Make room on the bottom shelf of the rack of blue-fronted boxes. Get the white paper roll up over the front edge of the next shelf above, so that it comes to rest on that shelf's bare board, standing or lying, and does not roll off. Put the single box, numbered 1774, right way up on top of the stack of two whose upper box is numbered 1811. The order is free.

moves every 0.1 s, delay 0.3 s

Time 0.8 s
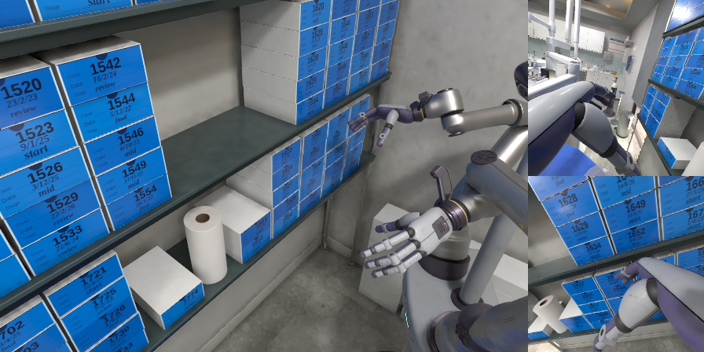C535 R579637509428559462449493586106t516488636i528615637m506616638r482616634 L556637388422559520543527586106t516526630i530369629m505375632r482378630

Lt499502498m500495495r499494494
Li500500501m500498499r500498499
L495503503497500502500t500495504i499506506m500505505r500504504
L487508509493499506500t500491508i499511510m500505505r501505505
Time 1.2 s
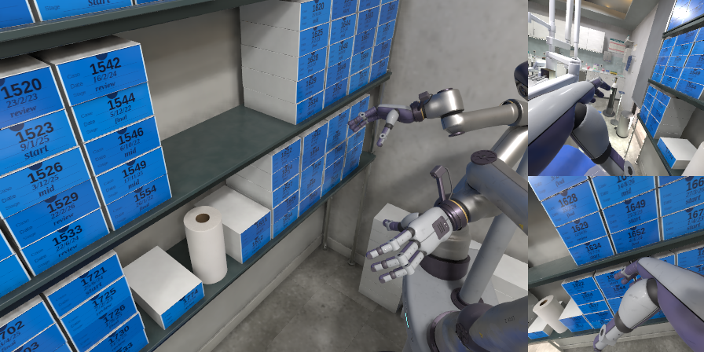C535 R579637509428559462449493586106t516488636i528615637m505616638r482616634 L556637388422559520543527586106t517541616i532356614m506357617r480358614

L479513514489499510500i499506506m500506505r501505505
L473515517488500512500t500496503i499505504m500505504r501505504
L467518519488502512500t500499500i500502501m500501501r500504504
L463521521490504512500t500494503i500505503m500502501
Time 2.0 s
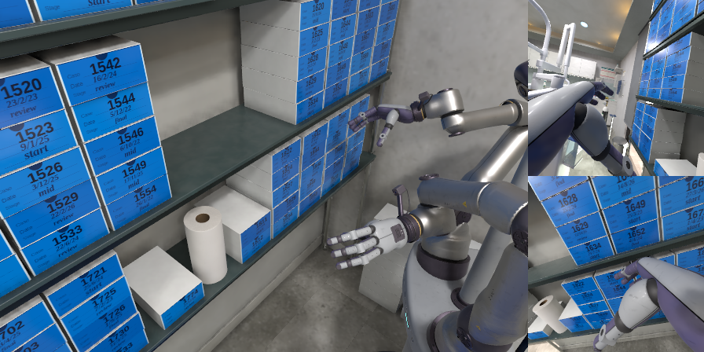C535 R579637509428559463449492586106t516488636i528615637m505616638r482616634 L536647399410542511535556575106t517530624i530368625m506364623r480365621

L458524518508513504500
L459523517510513503500
L461523516512513502500
L463522514513513501500
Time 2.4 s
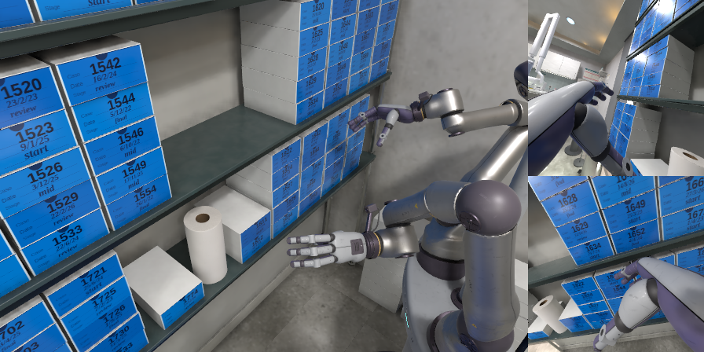C535 R579637509428559463449492586106t516488636i528615637m505616638r482616634 L517657408409531529542558570106t517531624i531366625m505365625r480365621

L465521513514512500500
L466520512514512499500
L467520512514512499500
L469519510514512499500
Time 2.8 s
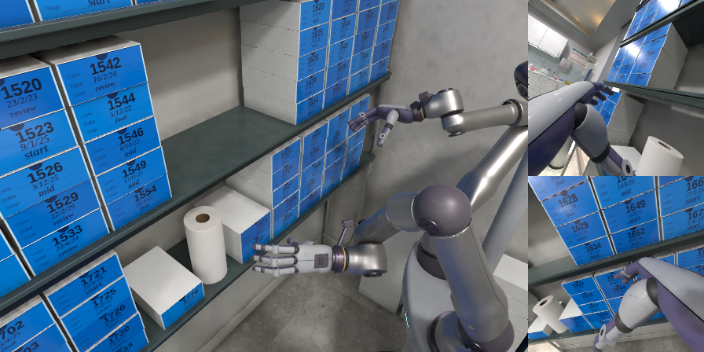C535 R579637509428559463449493586106t516488636i528615637m505616638r482616634 L501667416417522551555547570106t517532624i531366625m506365625r480365621

L470519510514512498500
L470519509514511498500
L470519509514511498500
L471519509513512497500
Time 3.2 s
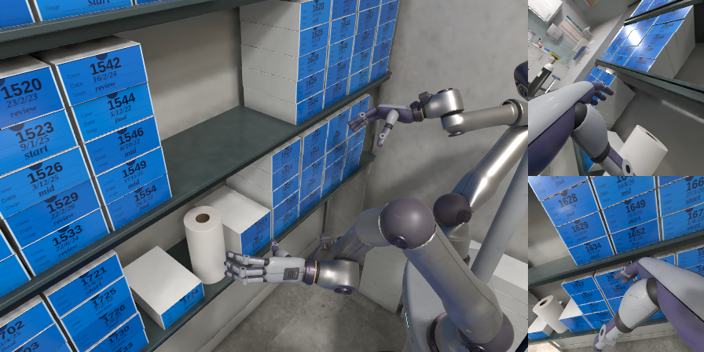C535 R579637509428559463449493586106t516488636i528615637m505616638r482616634 L487675422428511569568531566106t517532624i531366625m506365625r480365621

L472518508513512497500
L472519508513512497500
L475518507511511497500
L478516506510510497500
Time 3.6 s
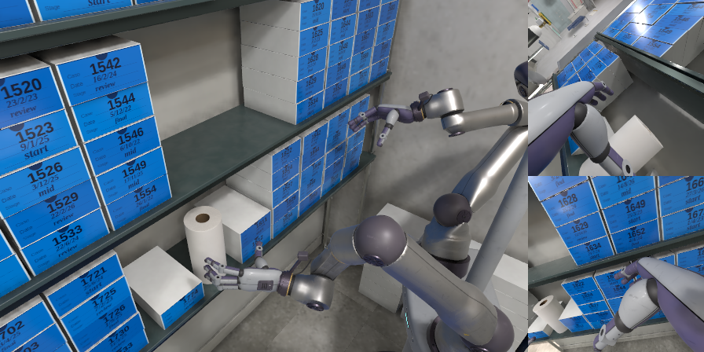C535 R579637509428559463449493586106t516488636i528615637m506616638r482616634 L475684427442498582580515557106t517532624i531366625m506365625r480365621

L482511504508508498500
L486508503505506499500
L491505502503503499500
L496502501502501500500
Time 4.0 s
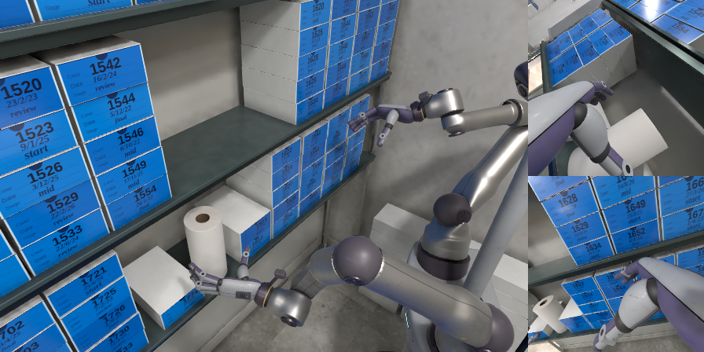C535 R579637509428559463449493586106t516488636i528615637m506616638r482616634 L465691430456486589589503545106t517532624i531366625m505365625r480365621

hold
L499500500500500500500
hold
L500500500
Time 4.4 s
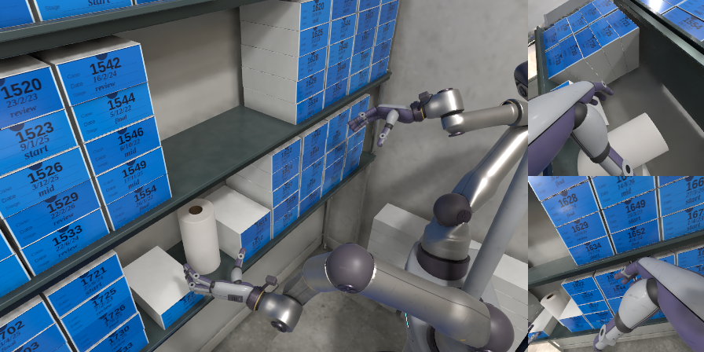C535 R579637509428559463449493586106t516488636i528615637m505616638r482616634 L462693431460482590591500541106t517532624i531366625m505365625r480365621

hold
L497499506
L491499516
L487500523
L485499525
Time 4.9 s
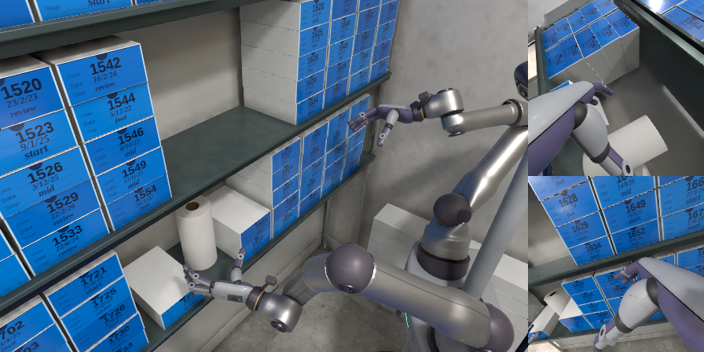C535 R579637509428559462449493586106t516488636i528615637m506616638r482616634 L462693431460482590591500541106t517532624i531366625m505365625r480365621

L485499526
L485499527
L485499526
L485499526
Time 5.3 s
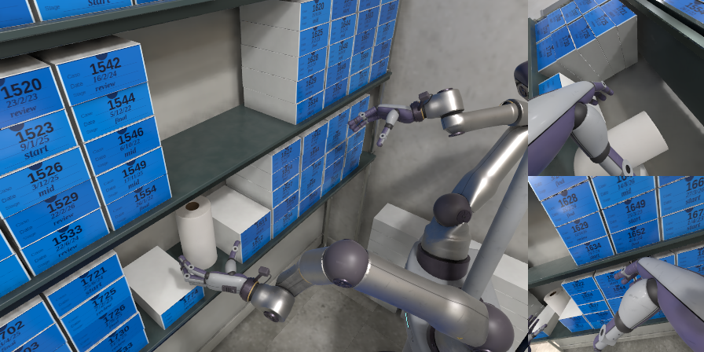C535 R579637509428559463449493586106t516488636i528615637m506616638r482616634 L457692440460482590592500540106t517532624i531366625m506365625r480365621

L485499526
L486499527
L487499524
L488499521
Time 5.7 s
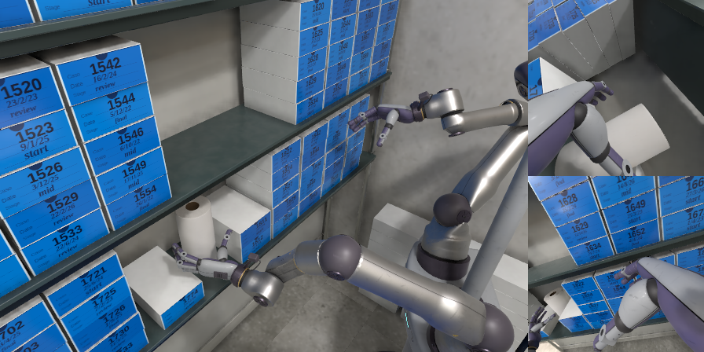C535 R579637509428559463449492586106t516488636i528615637m505616638r482616634 L450692451460482590592500540106t517532624i531366625m506365625r480365621

L492499513
L497500506
L499500502
hold
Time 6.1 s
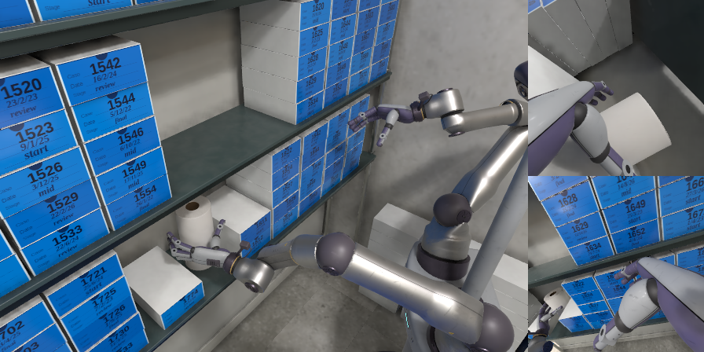C535 R579637509428559463449492586106t516488636i528615637m506616638r482616634 L444692462460482590592500540106t517532624i531366625m505365625r480365621

hold
Li500502501m500501500r500501501
Lt500494504i499508506m500506505r501506505
Lt500488508i499513509m500512509r501512508
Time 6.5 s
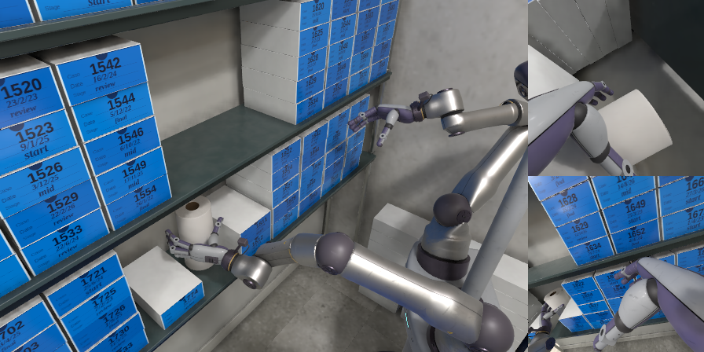C535 R579637509428559463449493586106t516488636i528615637m505616638r482616634 L443692464460482590591500540106t517532624i531366625m506365625r480365621

Li499513508m500512508r501513508
Li499513507m500512507r501512507
Lt500497501i499511505m500512505r501511505
Lt500498500i499510503m500511503r501510503
Lt500495502i499509501m500510501r501509501
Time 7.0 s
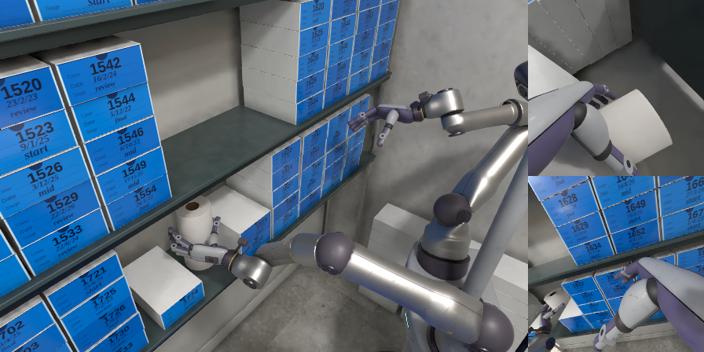C535 R579637509428559462449493586106t516488636i528615637m505616638r482616634 L443692464460482590591500541106t517522631i529378633m505376633r482376629

Lt500491504i499511500m500512500r501512500
Lt500490504i499511500m500512500r501512500
Lt500500499i500499500m500499500r501506500
Lt500488502i500503501m500500501r500501500
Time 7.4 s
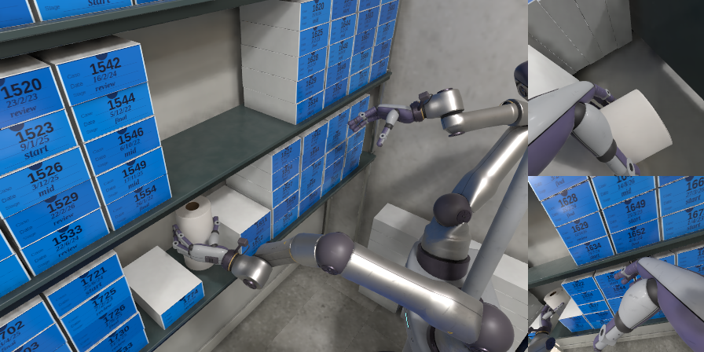C535 R579637509428559462449493586106t516488636i528615637m505616638r482616634 L443692464460482590591500541106t517517633i528392638m505390638r483390634

Lt500478504i499509501m500503500r500502500
Lt500473505i499515501m500508500r500505500
Li499516501m500509499
L502494498t500472505i498522500m500515499r501507501
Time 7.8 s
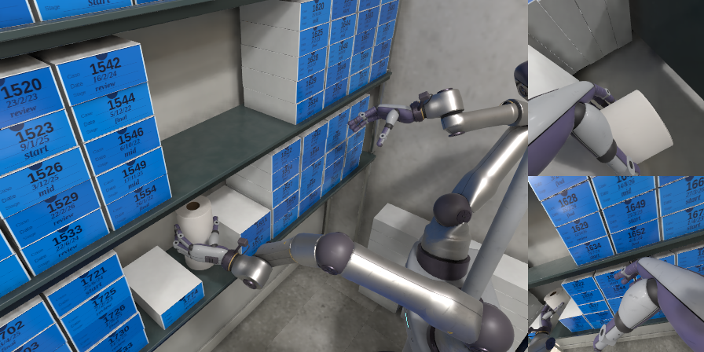C535 R579637509428559463449493586106t516488636i528615637m505616638r482616634 L443692464460482590591500541104t517516633i527396638m506395638r483396634

L504486496t500470505r501507501
L504484496t501470505
L502491498t502470505m500510499r500505500
hold
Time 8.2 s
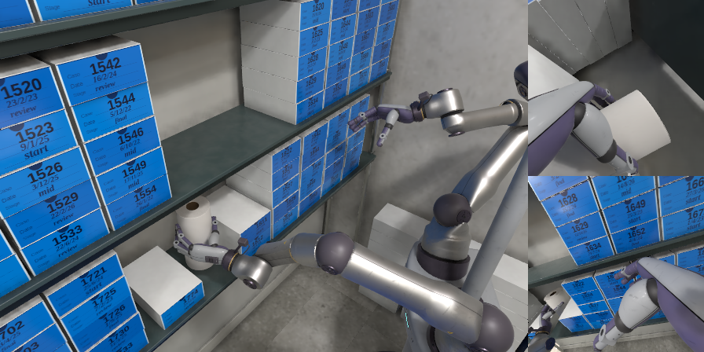C535 R579637509428559462449493586106t516488636i528615637m505616638r482616634 L443691463460483590591500540096t516511635i527399638m505398638r484398634

hold
L501498499t501475503i499518499m500511499r500506500
L508493490
L516486480
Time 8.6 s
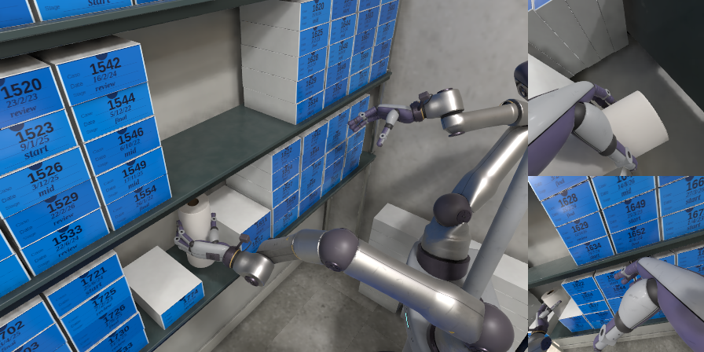C535 R579637509428559462449493586106t516488636i528615637m506616638r482616634 L444687462460483590591500541090t516507637i527401638m506400638r484400634

L523482473m500508499r500506500
L529481470500499500500
L533482467
L536484467500499500500
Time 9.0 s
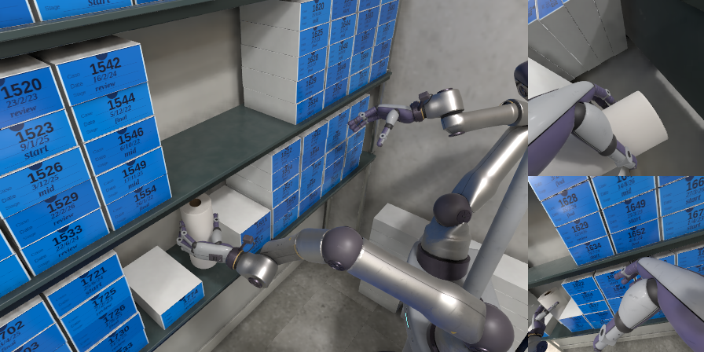C535 R579637509428559462449493586106t516488636i528615637m505616638r482616634 L448684458460482590591500541087t516506637i527403638m506402638r484402634

L538485467500499500500
L538484468500499500500t502477503r500505500
L538481470500498500500
L537476473501498501500
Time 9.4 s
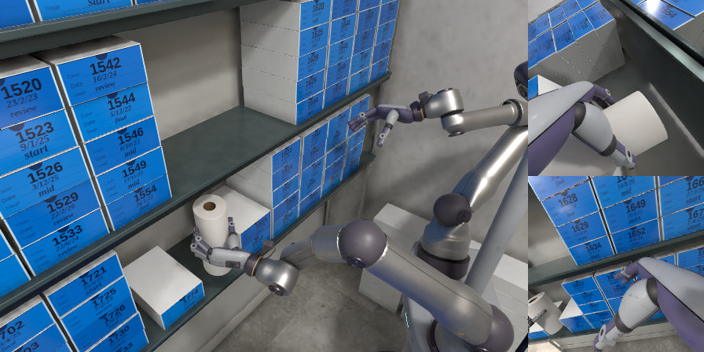C535 R579637509428559462449493586106t516488636i528615637m506616638r482616634 L462676444458483589590500543086t516506637i527404638m506403638r484403634

L534468482501499501500
L531460490500499500500
L525455501500498500500t501478503i499515500r500505500
L519452509
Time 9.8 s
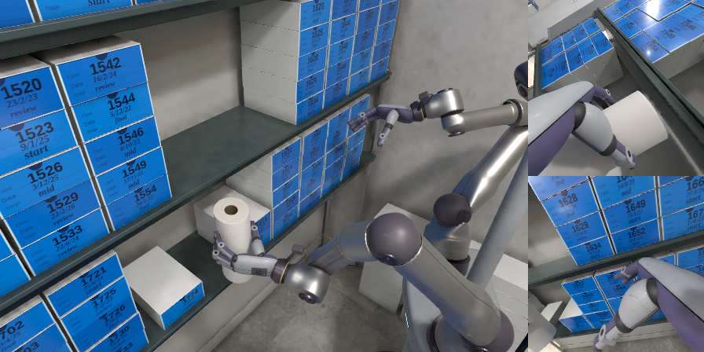C535 R579637509428559462449493586106t516488636i528615637m506616638r482616634 L479668431455483588589500546086t517506637i527404638m506403638r484404634

L515451514500499501500
L514450514500498501500
L514450515
L514450516500499500500t500479503i500515499r499505500
